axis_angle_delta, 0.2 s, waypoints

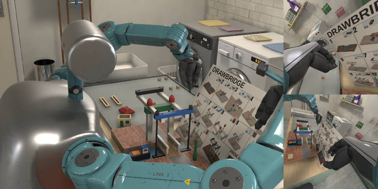R 508 -275 292, -27 27 -93, 71 71 0, 32, tips 15 23 124, 21 70 125, 4 70 125. L 600 203 197, 0 2 -100, -87 -49 -1, 3, tips 16 -37 124, 21 -52 124, 4 -57 125. Base. Camera -40 -856 673, 35 85 -39, 93 -38 1

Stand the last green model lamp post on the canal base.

right position: 0.0 0.0 0.0; gripper: 3.2; thumb: 0.0 0.0 0.0; index: 0.0 -0.1 0.0; middle: 0.0 0.0 0.0
left position: -3.6 -4.3 1.2; rotation: -0.37 0.93 -0.05 0.6; gripper: 0.0; thumb: 0.1 -1.6 -0.6; index: 0.0 0.8 -0.4; middle: 0.1 0.9 -0.4
base: 0.0 0.0 0.0
